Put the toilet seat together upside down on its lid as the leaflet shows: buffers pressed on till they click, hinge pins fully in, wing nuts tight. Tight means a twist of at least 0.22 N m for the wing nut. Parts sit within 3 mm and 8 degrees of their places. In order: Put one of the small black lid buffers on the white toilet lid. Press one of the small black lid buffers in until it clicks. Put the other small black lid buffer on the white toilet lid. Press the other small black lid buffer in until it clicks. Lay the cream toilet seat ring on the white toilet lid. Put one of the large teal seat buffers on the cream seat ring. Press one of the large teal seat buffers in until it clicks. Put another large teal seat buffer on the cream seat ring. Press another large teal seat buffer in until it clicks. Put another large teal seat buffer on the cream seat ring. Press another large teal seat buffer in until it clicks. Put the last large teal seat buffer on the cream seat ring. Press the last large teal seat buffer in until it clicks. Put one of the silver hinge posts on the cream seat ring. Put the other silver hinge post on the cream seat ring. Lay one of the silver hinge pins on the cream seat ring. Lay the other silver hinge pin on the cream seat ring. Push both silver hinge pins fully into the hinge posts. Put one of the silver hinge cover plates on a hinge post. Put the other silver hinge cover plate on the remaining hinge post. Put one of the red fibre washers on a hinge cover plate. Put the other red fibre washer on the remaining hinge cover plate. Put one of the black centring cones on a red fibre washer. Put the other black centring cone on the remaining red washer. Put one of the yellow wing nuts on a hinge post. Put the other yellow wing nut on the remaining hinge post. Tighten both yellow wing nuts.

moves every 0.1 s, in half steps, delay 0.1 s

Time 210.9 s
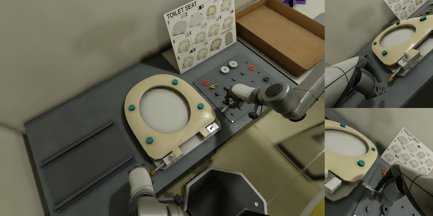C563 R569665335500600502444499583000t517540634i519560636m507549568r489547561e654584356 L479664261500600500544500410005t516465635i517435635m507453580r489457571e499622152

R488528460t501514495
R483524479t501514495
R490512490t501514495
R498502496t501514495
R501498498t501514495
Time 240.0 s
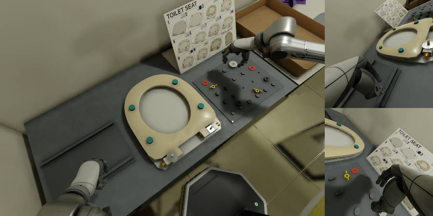C563 R582656393500600500417500555051t513517634i526584635m507584635r489544571e677602332 L445652264500600500507500400005t516465635i517435635m507453581r489457571e461593153

R546518563503508499500
R527518535
R513510513
R503502502500502500500
hold
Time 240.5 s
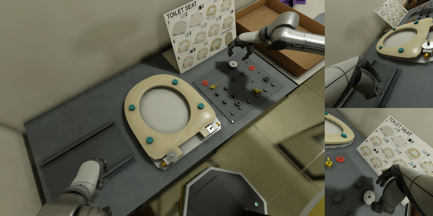C563 R591660406500600500419500559051t513517634i526584635m507584635r489544571e677599334 L445652264500600500507500400005t516465635i517435635m507453581r489457571e461593153

hold
hold
R499520497
R499542497
R499552497
R499550497503498499500
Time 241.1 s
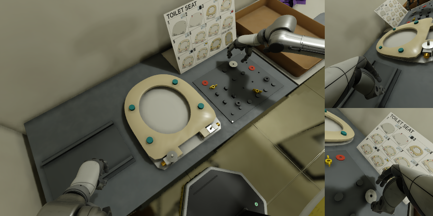C563 R590666406500600500420500560051t513517634i526584635m507584635r489544571e675602333 L445652264500600500507500400005t516465635i517435635m507453581r489457571e461593153

R499536497
R501522498500500500500
R501510498
R501502498
hold
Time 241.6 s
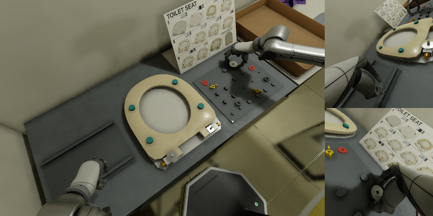C563 R590674406500600500419500559051t513517634i526584635m507584635r489544571e673605332 L445652264500600500507500400005t516465635i517435635m507453581r489457571e461593153

Rt501504500i500497500m500496500
Rt501505500i500495500m500495500
Rt501505500i500495500m500495500
Rt501505500i500495500m500495500
Ri500495500m500495500
Rt500499500i500498500m500499500
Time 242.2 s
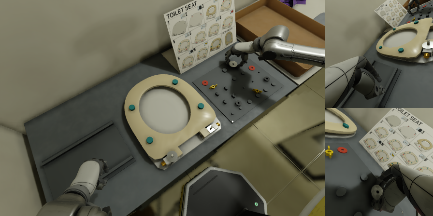C563 R590674406500600500419500559040t514522634i526578635m507578636r489544571e673605332 L445652264500600500507500400005t516465635i517435635m507453581r489457571e461593153

Rt500507499i500498500m500497499
Rt501514497i499496499m499495498r500500497
Rt502520496i499493498m499492497
Rt501517496r500500497
Rt501517496i499491498m500491497r500500497
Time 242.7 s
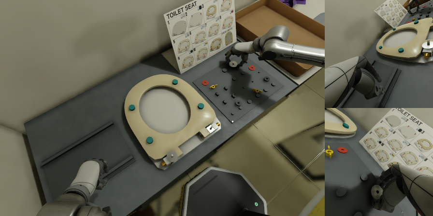C563 R590674406500600500419500559037t514524634i526577635m506577635r489544568e673605332 L445652264500600500507500400005t516465635i517435635m507453581r489457571e461593153

Rt501517496r500500497
Rt501517496r500501497
Rt501517496r500501497
Rt501517496r500501497
R499488497t501517496r500501497
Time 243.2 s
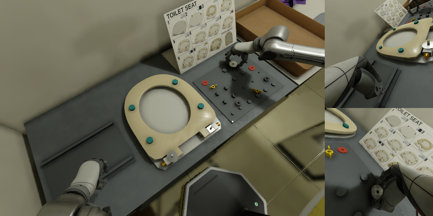C563 R590674406500600500419500559037t514524634i526577635m506577635r489545564e673605332 L445652264500600500507500400005t516465635i517435635m507453581r489457571e461593153

R499470494t501517496
R490460472t501517496r500501498
R471464432t500517496
R459470404t500517496
R454470391t500517496
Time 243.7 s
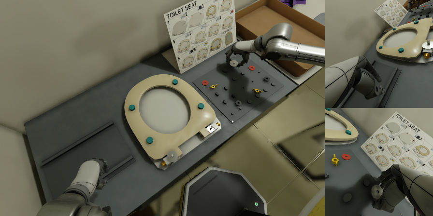C563 R586667396500600500419500559037t514524634i526577635m506577635r489546560e677607328 L445652264500600500507500400005t516465635i517435635m507453581r489457571e461593153

R450470386t500517496
R450472386t500517496
R451474387t500517496
R450476386t500517496
R449482383t500517496
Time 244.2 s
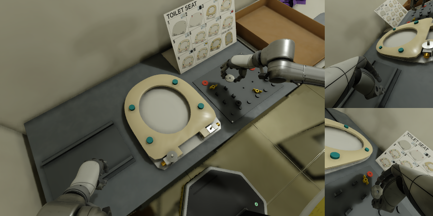C563 R572659365500600501419500559037t514524634i526577635m506577635r489546560e674617317 L445652264500600500507500400005t516465635i517435635m507453581r489457571e461593153

R449488383t500517496
R449490383t500517496i499491498
R449492383t500517496
R450492386t500517496
R453492388t500517496
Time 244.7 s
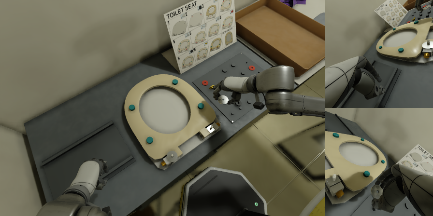C563 R558656333500600501419500559037t514524634i526577635m506577635r489546560e660631304 L445652264500600500507500400005t516465635i517435635m507453581r489457571e461593153

R459500407t500517496
R474510439t499517496e469518471
R489514466t499517496
R499508487t499517496m501491498
Rt499517496
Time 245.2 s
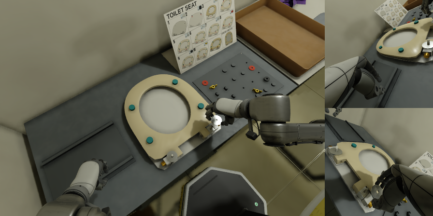C563 R550657315500600500419500559037t514524634i526577635m506577635r489546560e653636296 L445652264500600500507500400005t516465635i517435635m507453581r489457571e461593153

Rt499517496i498491498
Rt499517496
Rt499517496
Rt499517496
Rt499517496
Rt499517496
Rt499517496
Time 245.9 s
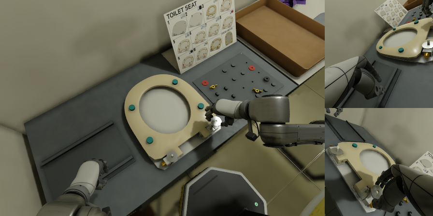C563 R550657315500600500419500559037t514524634i526577635m507577636r489546560e653636296 L445652264500600500507500400005t516465635i517435635m507453581r489457571e461593153

Rt499517496
R493500488502500501500t499514497i499492499m500492498
R480502472504500501500t499513498i499493499m500493498
R479504471506502502500t499512498m500494498
R490506483t499511498i499494499
R501508496t499511498i499495499
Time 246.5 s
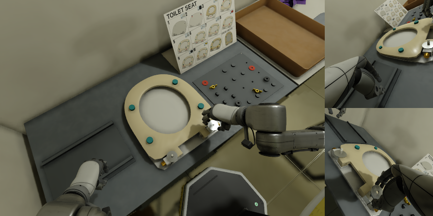C563 R546658311500600503420498560037t514523634i526576635m508577635r489546560e649638292 L444652264500600500507500400005t516465635i517435635m507453581r489457571e461593153

R503508499t499510498m500495499
R502508501t499510498
R502506501t499510498
R503502499t499510498
Rt499510498
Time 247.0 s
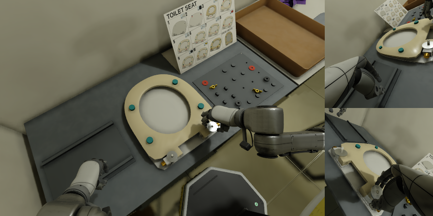C563 R546660311499600503420498560038t514523634i526576635m508577636r489546560e650638291 L445652264500600500507500400005t516465635i517435635m507453581r489457571e461593153

Rt499509498
Rt499509498i499496499
Rt499509498
R503504499t499510498
R503510499t499510498
R503514499t499510498
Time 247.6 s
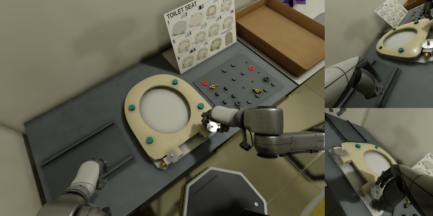C563 R546661311499600503420498560038t514523634i526576635m508577636r489546560e650638291 L445652264500600500507500400005t516465635i517435635m507453581r489457571e461593153

R503514499t499509498
R503514499t499509498
R503514499t499509499
R503512499t499505500i500498500m500498500
Rt500501500i500501500m500500501
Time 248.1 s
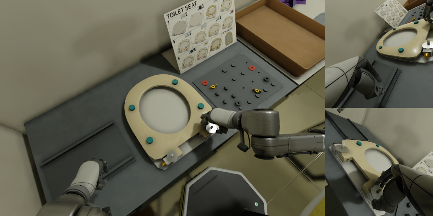C563 R546666311499600503420498560038t514522634i526577635m508577636r489546560e651638290 L445652264500600500507500400005t516465635i517435635m507453581r489457571e461593153

Rt500500499m500501500
Rt500499500
Rt500499500i500501500m500501499
Rt500499500m500501500
Rt499496500i500505500m500505500r500500501
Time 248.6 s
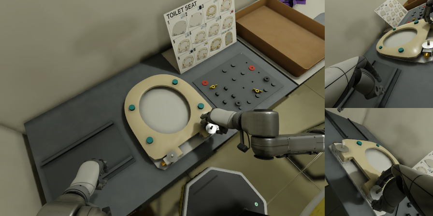C563 R546666311499600503420498560042t514521634i526579635m508579636r489546560e652638290 L445652264500600500507500400005t516465635i517435635m507453581r489457571e461593153

Ri500505500m500506500r500498505
Rt500498500i500504500r501497507
Rm499501499r501498507
Rr500499505
Rr500500504
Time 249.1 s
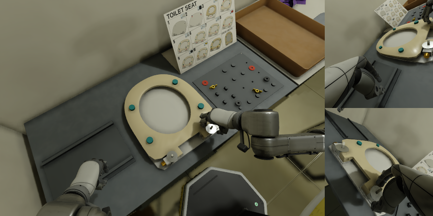C563 R546666311499600503420498560050t513518634i526584635m507584635r490543569e652638290 L445652264500600500507500400005t516465635i517435635m507453581r489457571e461593153

hold
hold
R503478499
R501460498e489498517
R501454498e485498519
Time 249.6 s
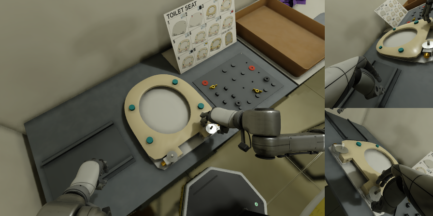C563 R546662311499600503420497560050t513518634i526584635m507584635r490543571e650638291 L445652264500600500507500400005t516465635i517435635m507453581r489457571e461593153

R503460499e485502511
R503476499
hold
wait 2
Rt500499500i500502500m500499500
Rt499493501i498509501m499490497
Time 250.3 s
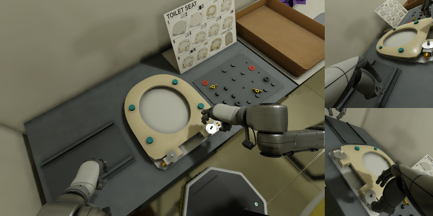C563 R546656311499600503420498560050t513518634i526584635m507584635r490543571e649638293 L445652264500600500507500400005t516465635i517435635m507453581r489457571e461593153

Rt497484501i495518501m499473479
Rt496477500i493520500m500467458
Rt497480498i494518498m501478454
Ri495510498m501492471
hold
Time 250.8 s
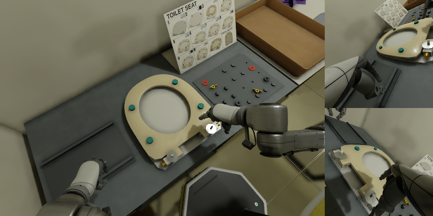C563 R546656311499600503420498560070t509493634i518610635m506548587r490543571e648638293 L445652264500600500507500400005t516465635i517435635m507453581r489457571e461593153

Rm500499496
Rm500500498
R503488502t501506501i500497501
R507470507500498500500t501509501i500493501
R526468530500496500500t502511500i500490500
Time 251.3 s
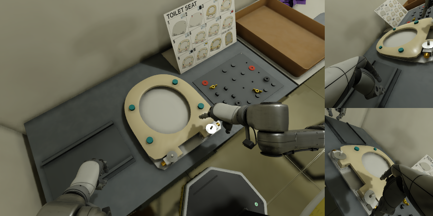C563 R546653311499600503419498559065t510496634i516607636m507547580r490543571e648638294 L445652264500600500507500400005t516465635i517435635m507453581r489457571e461593153

R552482565498492499500t502510500i500490500
R571494587497490501500t502510498i500491498
R577496596499490502500t502510494i500491495
R579496597500490500500t503510492i500490492e597430559
R578496595500490500500t502509490i500491490
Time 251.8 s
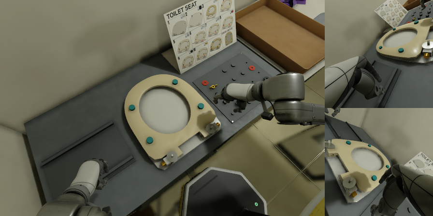C563 R564651334500600502414499552038t513514628i516588630m507547580r490543571e670624308 L445652264500600500507500400005t516465635i517435635m507453581r489457571e461593153

R575498595500490500500t501504495i500495495
R577500596500488500500t501502497i500496497
R577504596500490500500t500501499i500496499
R577512596500490500500
R578518595500490500500t500502500
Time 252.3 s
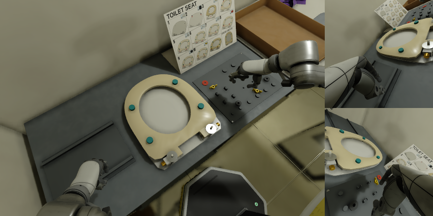C563 R582652358500600501410499543029t514518622i516580624m507547580r490543571e687606318 L445652264500600500507500400005t516465635i517435635m507453581r489457571e461593153

R577520594500490500500t500503500
R575522592500490500500t500502501i501497499m500500499
R574522594500490500500t500499500i500500499m501500500
R575520592500490500500t500499500i500500499m500499500e500442539
R573518591500490500500t500502499i500498499m500500499r500500499e490458536
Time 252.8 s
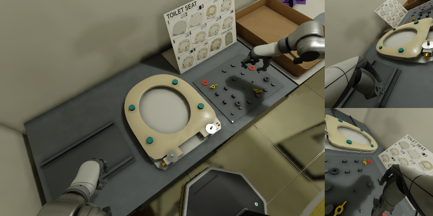C563 R605659387500600501405500533027t515520622i517579623m507547580r490543571e696581329 L445652264500600500507500400005t516465635i517435635m507453581r489457571e461593153

R560520572498492499500t500505499i501494499m500500496r500500497
R539520546500494500500t500501500i500502501m500500501r500500501
R520516521m500500502
R507506505i499504501r500500502
R501500498
